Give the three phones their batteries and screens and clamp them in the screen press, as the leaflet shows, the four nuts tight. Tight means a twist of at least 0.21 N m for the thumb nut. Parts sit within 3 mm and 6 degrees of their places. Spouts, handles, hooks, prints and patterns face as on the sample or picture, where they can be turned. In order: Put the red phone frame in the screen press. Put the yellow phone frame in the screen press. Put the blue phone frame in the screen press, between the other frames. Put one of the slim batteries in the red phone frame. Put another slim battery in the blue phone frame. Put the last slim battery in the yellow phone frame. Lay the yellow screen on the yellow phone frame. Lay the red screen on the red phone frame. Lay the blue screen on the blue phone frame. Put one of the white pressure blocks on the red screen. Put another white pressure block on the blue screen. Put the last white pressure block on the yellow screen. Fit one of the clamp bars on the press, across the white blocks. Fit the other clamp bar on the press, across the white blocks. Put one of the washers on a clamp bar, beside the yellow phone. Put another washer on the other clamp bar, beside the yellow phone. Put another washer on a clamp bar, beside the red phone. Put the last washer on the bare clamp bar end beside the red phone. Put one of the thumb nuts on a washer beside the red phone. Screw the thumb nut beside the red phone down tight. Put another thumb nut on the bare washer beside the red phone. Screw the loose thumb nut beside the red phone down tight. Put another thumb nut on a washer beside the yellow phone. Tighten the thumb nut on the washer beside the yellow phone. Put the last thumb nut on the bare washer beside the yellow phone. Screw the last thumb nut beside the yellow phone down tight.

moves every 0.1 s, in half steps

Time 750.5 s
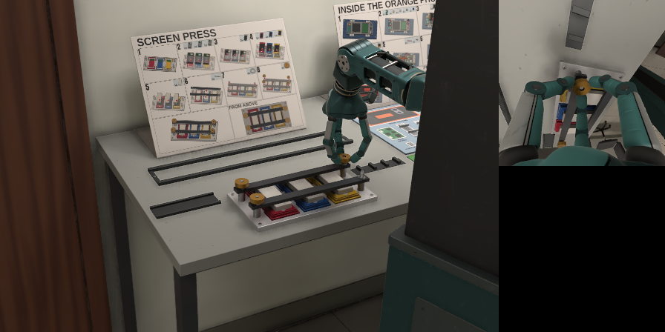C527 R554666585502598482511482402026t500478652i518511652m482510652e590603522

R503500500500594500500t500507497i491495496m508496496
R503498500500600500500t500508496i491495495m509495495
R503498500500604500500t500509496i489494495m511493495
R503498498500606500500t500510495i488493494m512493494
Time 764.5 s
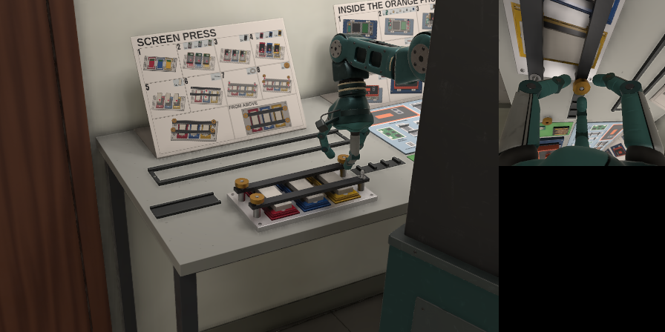C527 R554666585495598518475481595041t500471652i525514653m475514652e585590535

R501500502499400498500
R500500500500398500500
R500500500500398500500
R500500500500398500500
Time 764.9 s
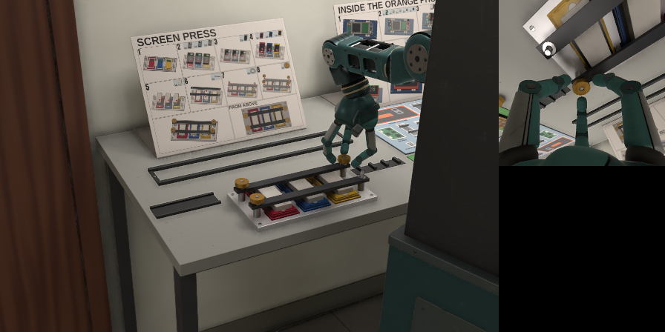C527 R554666585485598510418482554041t500471652i525514653m475514652e583591534

R500498503500398500500
R500500500499394498500
R498500501502392499500
R500500500502390499500
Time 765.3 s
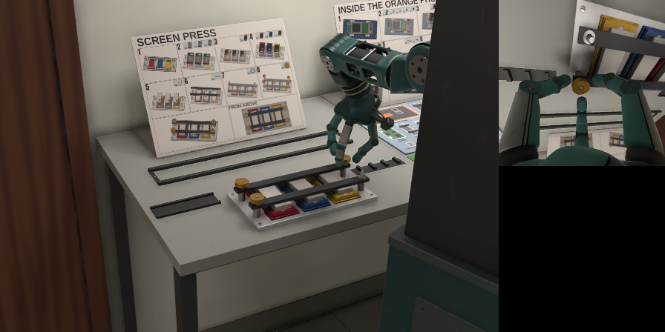C527 R554666585482598497403482481041t500471652i525514653m475514652e583595529

R500500500500390500500
R498500501500392500500
R498500501500394500500
R500500500500394500500
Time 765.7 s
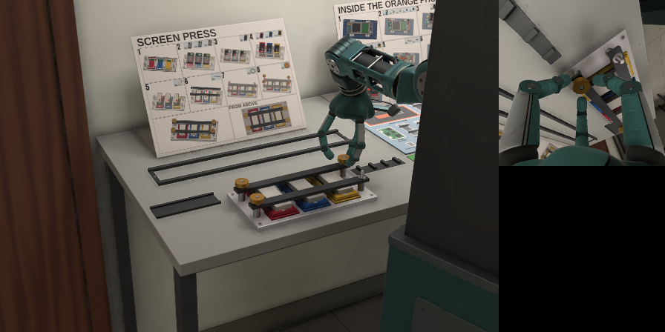C527 R554666585490598485445482418041t500471652i525514653m475514652e587600525

R500500500500398500500
R500500500500402500500
R498500501500408500500
R500500500501424502500
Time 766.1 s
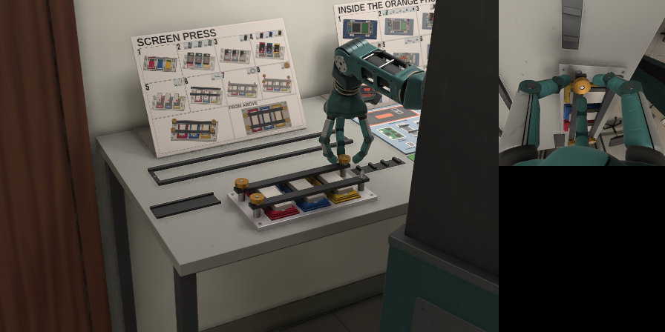C527 R554666585501598482505482402041t500471652i525514653m475514652e590603523

R500500500501442502500
R500500500502468499500
R502500499500488500500
hold
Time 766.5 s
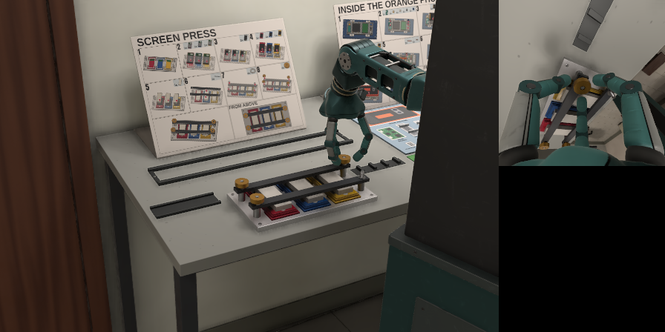C527 R554666585507598484539482409041t500471652i525514653m475514652e591603522

hold
R500500500
hold
Rt500504500i496497500m504498500
R500500500500502500500
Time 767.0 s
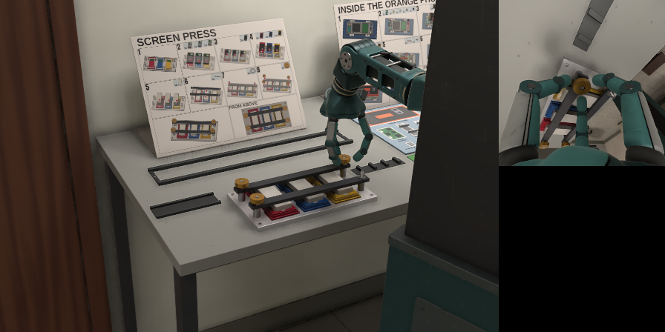C527 R554666585507598484539482410040t500472652i524514653m476514652e591603522

R500502500500504500500t500504500i495497500
R500500500500504500500t500504500i495497500m504498500
R502500499500512500500t500504500m504498500
R502500499500530500500t500504500
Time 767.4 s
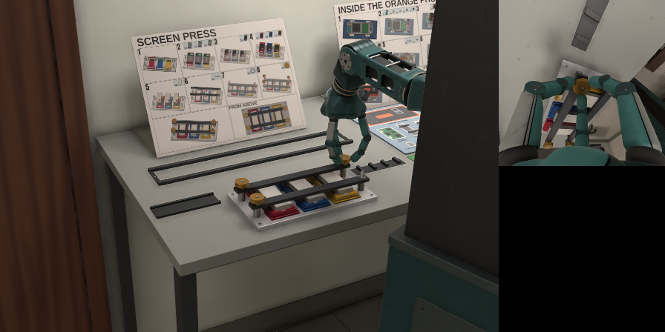C527 R554666585505598483532482407028t500478652i519511653m481511652e591603522

R502500499500552500500t500502499i496498498m502499499
R502500499499574498500t500505497i491495495m507496496
R502500499499588498500t500507497i489494495m508495496
R502500499500596500500t500509496i488493494m509495495
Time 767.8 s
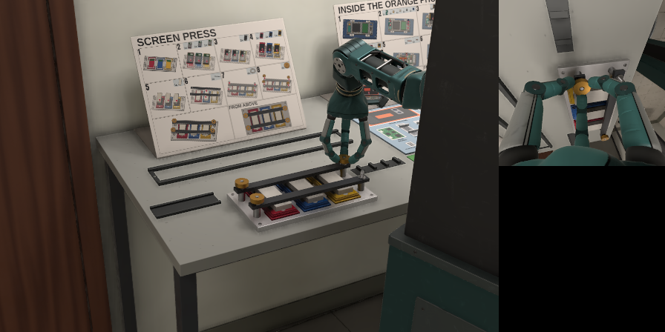C527 R554667585496598482478482404025t500478652i517510652m482510651e589602523

R500498497502600499500t500510496i487492493m511494495
R500498497500604500500t500511495i485491492m513492493
R500498497500608500500t500513494i483490491m515491492
R500498497500610500500t500514494i482489490m516490491
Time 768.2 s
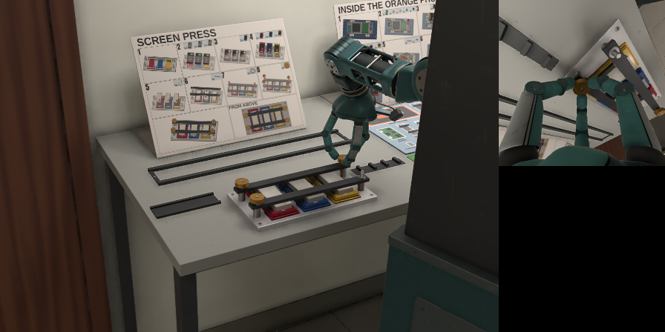C527 R555667585485598490418482446024t500479651i517510652m483510651e586599526

R499498496500610500500
R498498497500610500500t500514494
R498498497500608500500
R498498497498604501500
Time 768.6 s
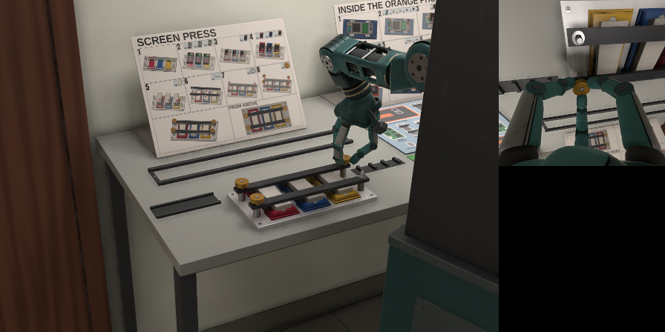C527 R555667585483598504404482520023t500479651i516509652m483510651e583593531

R498498497498604501500
R496498498500602500500t500509496i488493494m512493494
R497498500500600500500t500510495i487492492m513492493
R497496500501600502500t500512495i485491492m515490492
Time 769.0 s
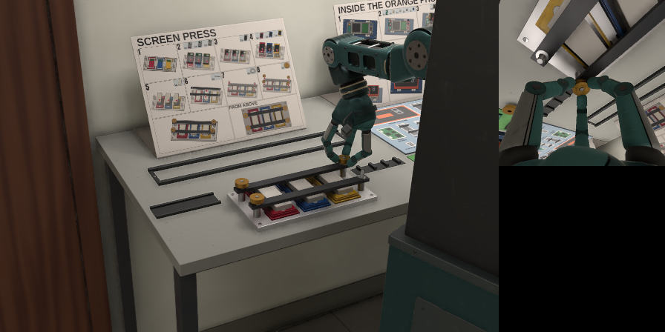C527 R554667585490598515443482580024t500479651i516509652m482510651e582589535

R497498500501602502500t500514494i483490490m517489490
R497498500501602502500t500509496i488493494m512492494
R497498500500600503500t500510496i487492493m513491493
R497498500500602503500t500508496i488494494m511492494
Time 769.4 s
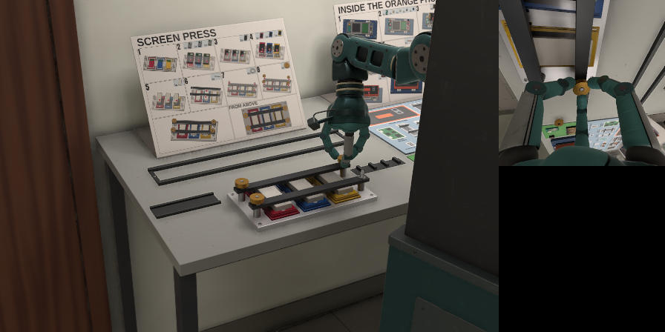C527 R554667585502598518512482598024t500479651i516510652m482510651e585591535

R497498500500604500500t500510496i486492493m513491493
R497498500500606500500t500509496i488494494m511492494
R498498501501608502500t500510496i486492493m513491493
R498498501501610502500t500512495i484491491m515490491
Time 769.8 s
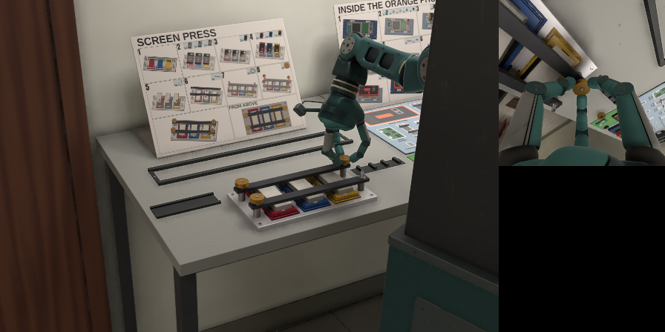C527 R554667585515598511577482561024t500480651i517510652m482510651e589596532

R498498501501610502500t500513494i482490490m517489490
R500498500500608500500m517489490
R500498500500606500500m517489490
R500498500500604500500m517489490
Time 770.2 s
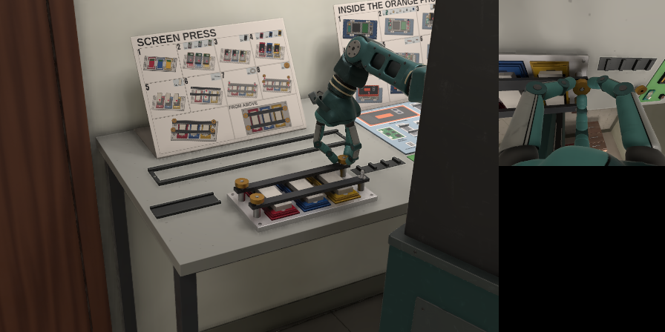C527 R554667585518598499598482499023t500480651i517510652m482510651e591600527

R500496500503600500500i482490490m517489490
R500496500502596499500i482490490m517489490
R500498500502584499500i482491490m517489490
R499496498502568499500i482491490m517489490
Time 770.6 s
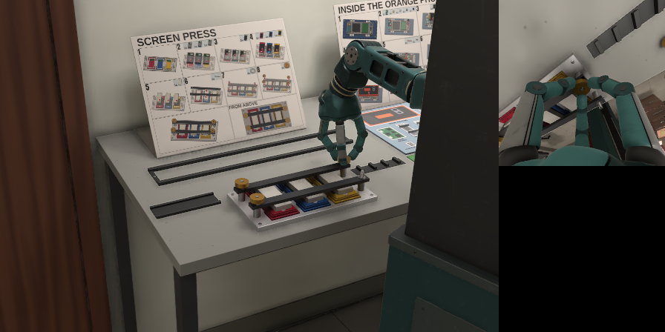C527 R554667585513598487571482432023t500480651i517510652m482510651e592603523

R499496498502546499500i482491489m517489490
Ri481491489m517489490
Ri481491489m517489490
Ri481491489m517489490
Ri481491489m517489490
Rt500507497i489495495m509494495
Rt500501500i499499500m501499500
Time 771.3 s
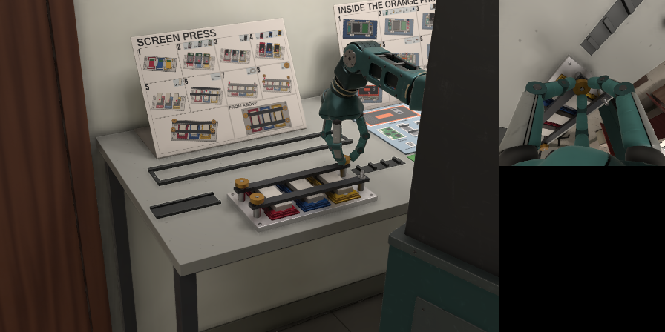C527 R554667585511598486561483423023t500480651i517510652m482510651e592604522

R498498497502488499500t500499500i501500500m499500500
R498498497504472502500t500499500i501501500m499501500
R502500496506454505500t500498500i501500499m498501500
R503502498505436506500t500497500i500500499m497502500
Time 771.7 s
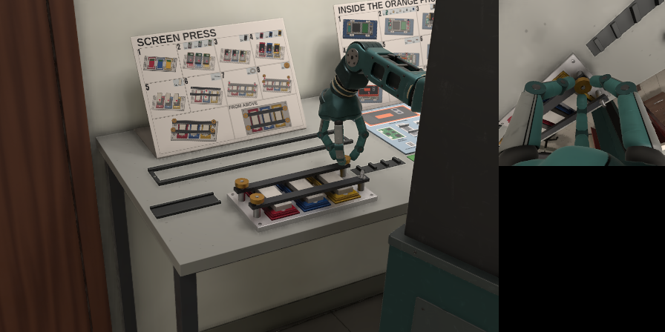C527 R554666585511599491574486435028t500478652i520512653m481511651e593605521

R503504498505426506500t500495500i505503499m495503500
R502502499504420509500t500495500i506503499
R502502499501414509500m496502501
R500500500501410504500t500498501i502501500
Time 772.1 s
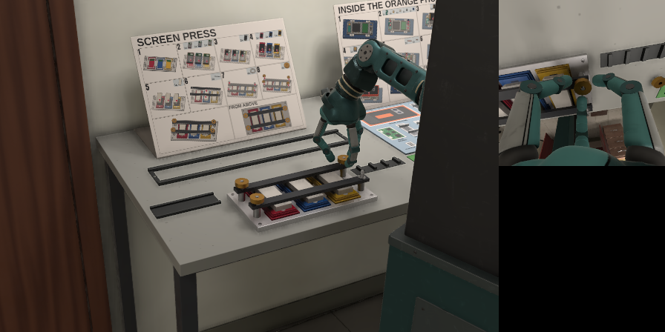C527 R554667585508600499599492485039t500473652i525514652m477514652e595604523

R501500502500408500500t500499501
R500500500500406497500
R500498500501404494500t500499500
R499498498504402492500
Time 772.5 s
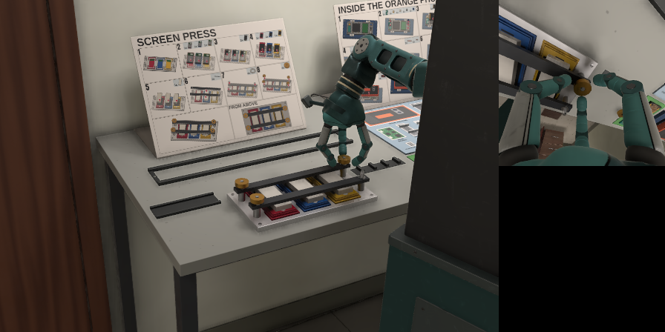C527 R554667585508600504590491543041t500472653i525515652m476514652e592597532

R499498498509402491500
R500496497510402493500
R502498496508404494500
R500498497505406496500
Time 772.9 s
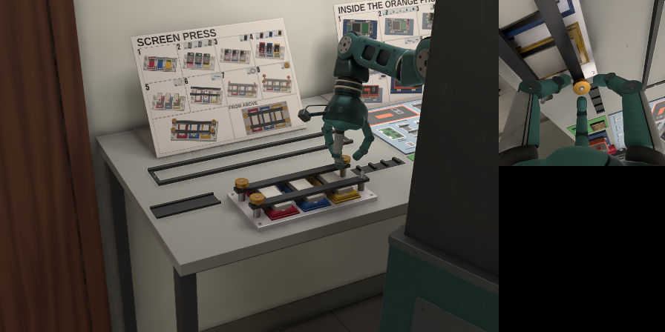C527 R554666585505598517531483593041t500471652i525515652m475514652e587593535

R502498499502414499500
R501498502500430500500
R500500500500452500500
R500500500500476500500
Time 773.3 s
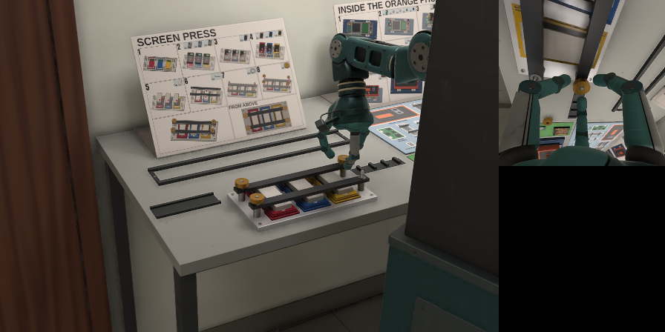C527 R554666585497598518484482597041t500471652i525515652m475514652e585590536

hold
hold
Rt500502500i499499500m502499500
Rt500508500i494497500m506496500
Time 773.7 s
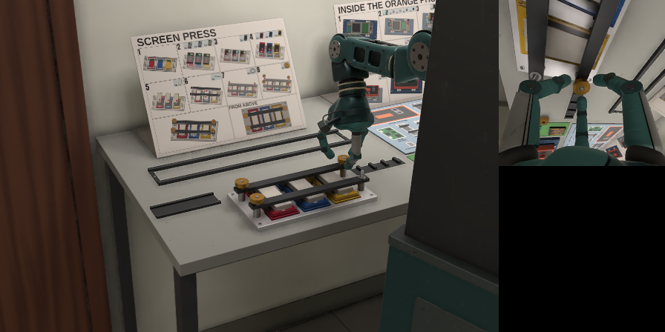C527 R554666585496598518478482596040t500472652i525514652m476514652e584590536

Rt500511500i491495500m509495500
Rt500505500i491495500m504498500
Rt500502500i496498500
Rm502499499
Rt500512495i489494494m514492493
Rt500521490i478487486m525485485
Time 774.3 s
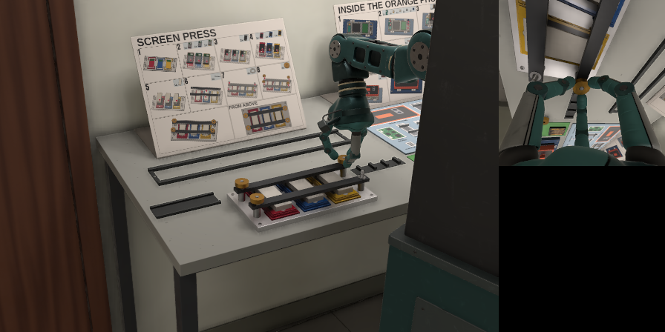C527 R554666585496598518478482596024t500480652i517510652m481511652e584590536

Rt500526485i471483479m532482478
Rt500526486
R499500498500502500500
R499504498499520498500t500527485i475485483m528484481
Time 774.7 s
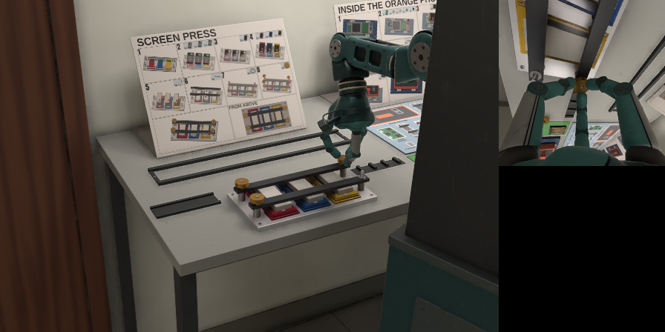C527 R554666585496598519480481596019t500480652i514508650m485508650e585590536

R497506500497542500500t500528484i474485481m527484481
R497506500498570501500t500528483i473484480m528483480
R497506500497592502500t500529483i473484480m528483480
R497506502492606503500
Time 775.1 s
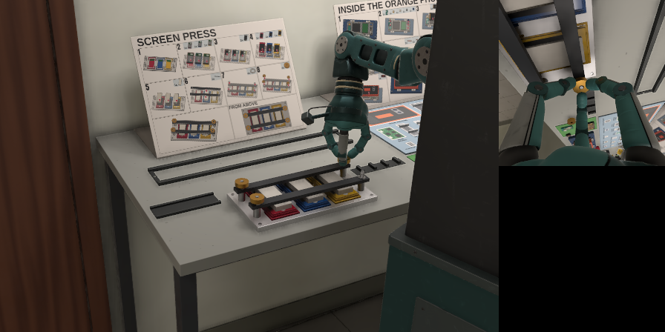C527 R554666585506598517532482593018t500480652i514508650m485508650e586592535

R497508502488610507500i473483480m528482480
R500508503488614511500i473483480m528482480
R500510503492614513500i474483480m528482480
R500510500495612511500t500528484i472484479m530483478
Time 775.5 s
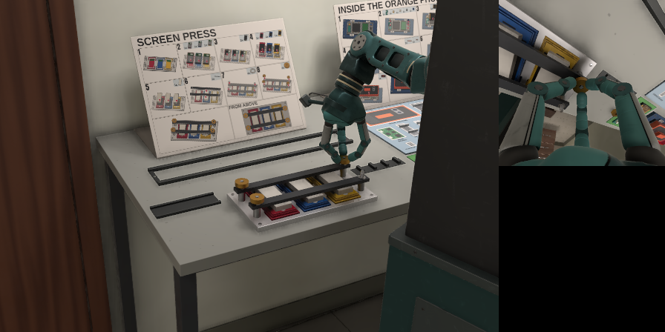C527 R554665585509600504590490541018t500480652i513508650m485509650e592597532

R500512500498610507500
R499512498499608506500
R499512498500606503500t500527485i473485480m529483479
R499514498501600502500t500520488
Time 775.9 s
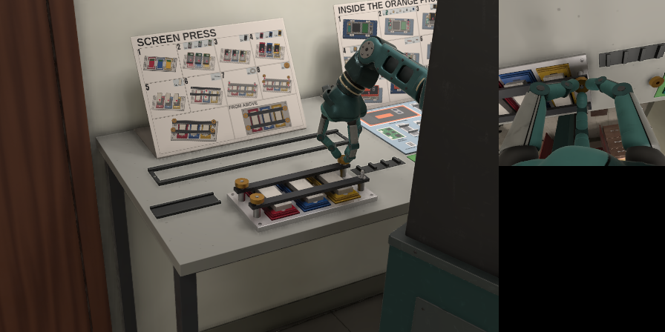C527 R554665585507600498595493469015t500486650i514508651m485509651e595604523

R499514498500594500500t500519489i474485481m528484480
R500514497498576501500t500518490i475486481m528484481
R499516498501556502500t500517490i476486482m526485482
R498516497500540500500m526485482
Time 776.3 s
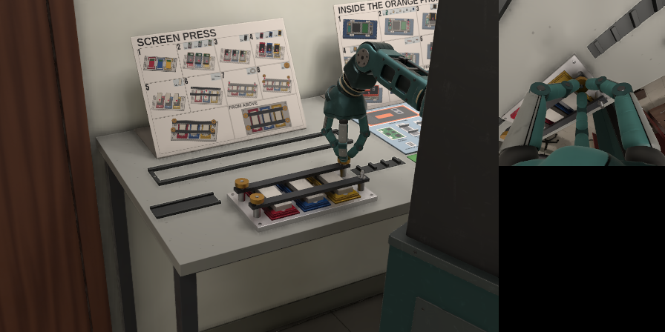C527 R554665585505600496573494432015t500487649i514508651m485509651e595607518

R498516497499528498500t500516491i477487483m525485483
R499516498499520498500
R499516498500516500500
hold
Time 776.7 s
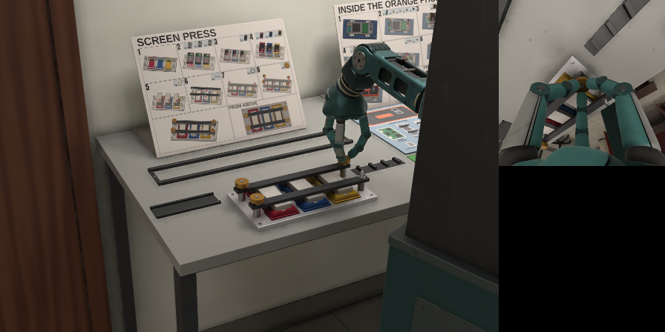C527 R554665585504600496563494422015t500487649i515508651m485509651e595607517

Rt500515492i477487484m524486484
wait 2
Rt500513493i479488486m522487486
R499516498497504500500t500503497i490494493m511494493
Rt500490502i504502500m496502500
Rt500484503i510506501m490506501
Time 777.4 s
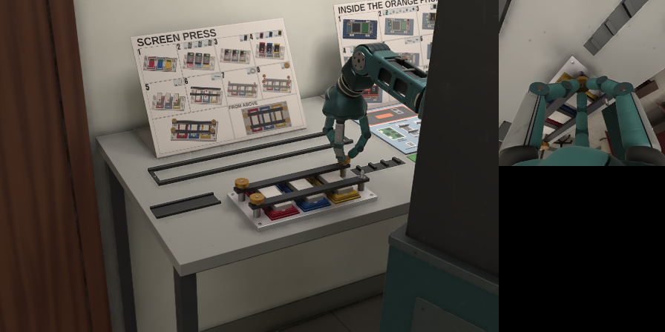C527 R554665585504600495562494422015t500486649i515509651m485509651e595607517

Rt500483504i512507502m488507502
Rt500487503i513508504m489507503
Rt500497501i513507504m496502501
R503502500i502501501
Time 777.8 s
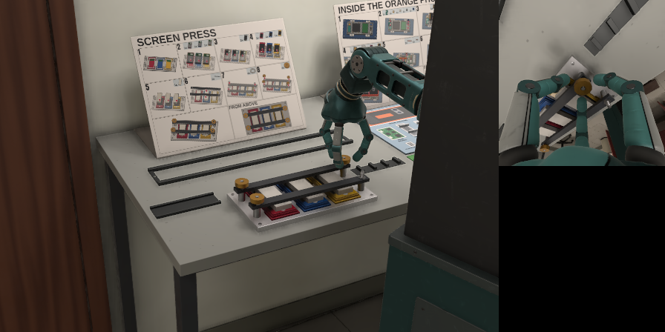C527 R554667585504600494561493421045t500469653i527516653m474515653e595608517

Rt500502500i498499500
hold
hold
hold
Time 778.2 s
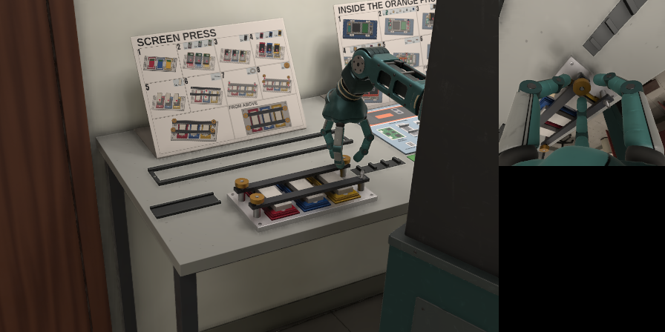C527 R554667585504600495561493421043t500471653i526515653m474515652e595608517

hold
hold
hold
R503486498500498500500
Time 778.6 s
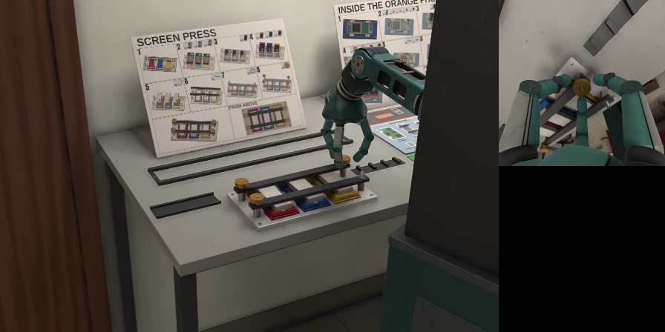C527 R554667585504600494561493421042t500471653i525515653m474515652e595608517

R510472500500492500500
R534464500500474503500
R563466498498452504500
R586474496498436507500
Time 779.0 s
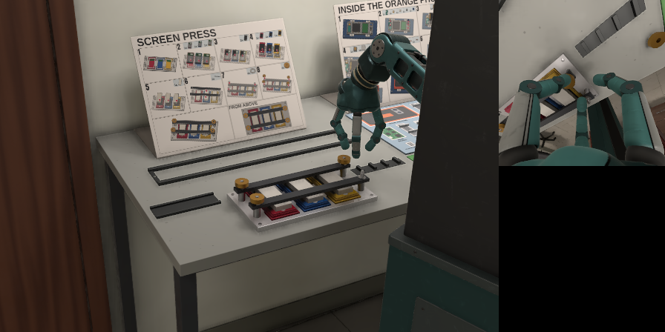C527 R563660585503600495578494438042t500471653i525515653m474515652e600609516

R598484498496426508500
R600494498498422507500
R600500501498422507500
R599510500498424507500
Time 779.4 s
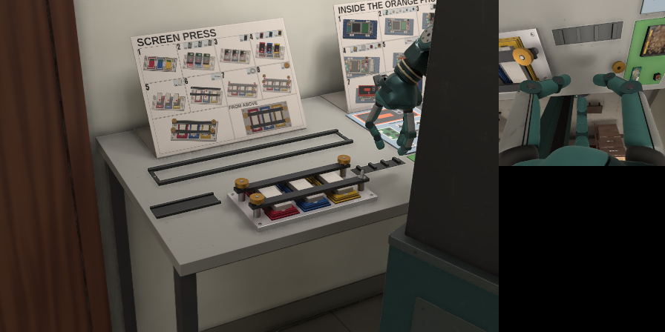C527 R584659584501600495599499489042t500471653i525515653m474515652e609609519

R596520499498428507500
R576532499499444506500
R554540500501460504500
R529536499501478502500
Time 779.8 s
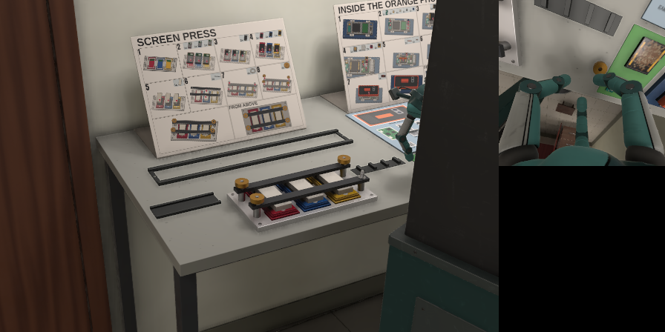C527 R598665584498600494597503524042t500471653i525515653m474515652e616606525

R512524499
R500512500499498498500
hold
hold
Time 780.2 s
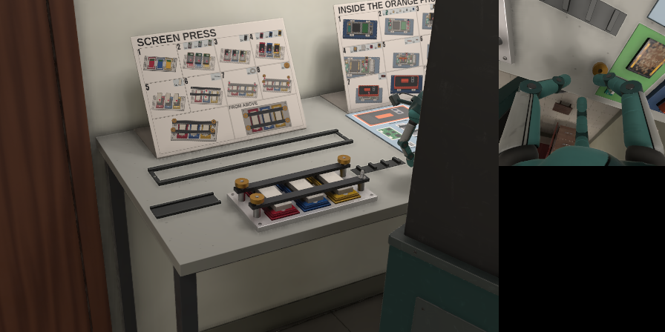C527 R599668584499600494596503528042t500471653i525515653m474515652e617605526

hold
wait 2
R500500500
hold
hold
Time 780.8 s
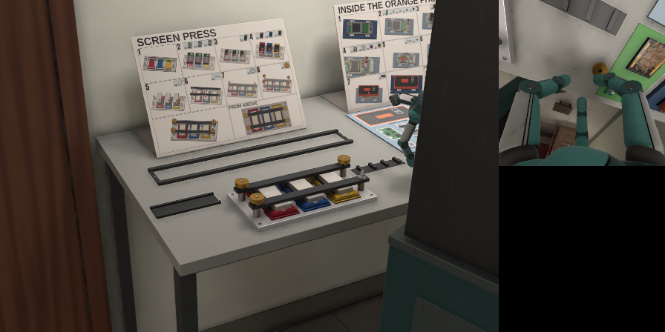C527 R599668584499600494596503528042t500471653i525515653m474515652e616605526

R506516505
R511530509
R509532506
R504524502
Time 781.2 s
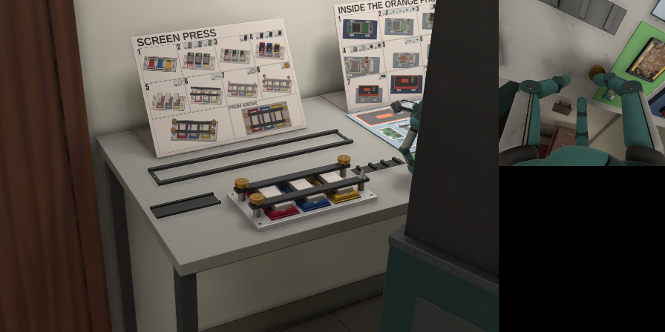C527 R601673585499600494596503528042t500471653i525515653m474515652e617604528

R500518500
R500512500
hold
R498506497500500500500
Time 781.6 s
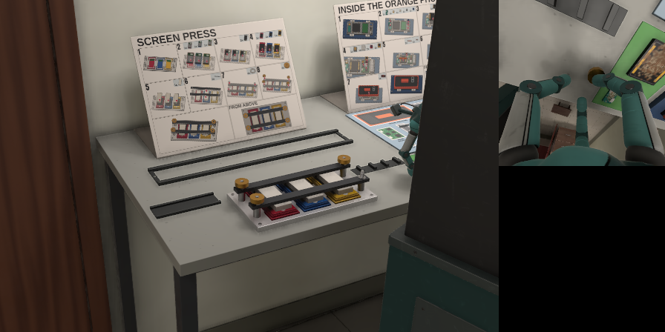C527 R601675585499600495596503528041t500471653i524514652m474515652e617603529

R494506495i502501501
R491506491
R489506488
R486504488i502501501
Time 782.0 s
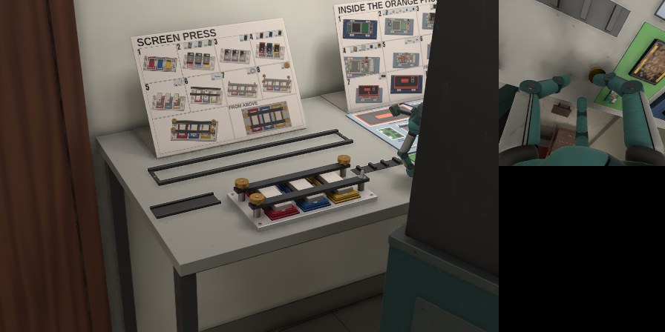C527 R600675584499600496596502527043t500471653i526515652m474515652e617605527

R489498491
R494490495
R498480497
R500474497i499499500
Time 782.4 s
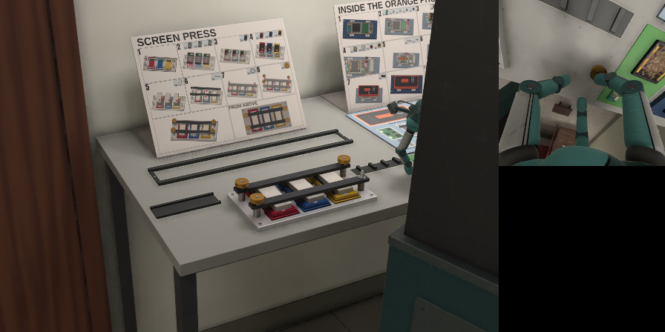C527 R599673584499600495596503528043t500471653i527515653m474515652e616605526

R502482499
hold
hold
hold
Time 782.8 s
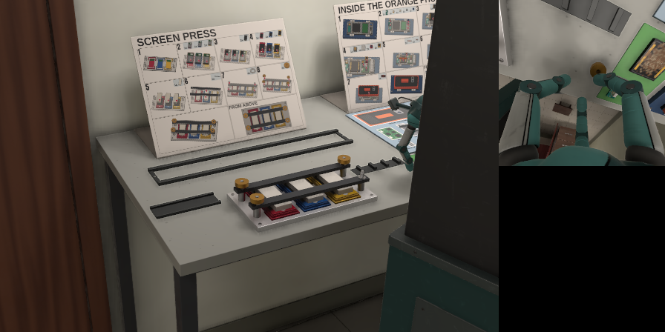C527 R599670583499600494596503528043t500471653i526515653m474515652e616606526

R500486500
R500470500503500500500
R500446500510500500500
R500430497517500500500
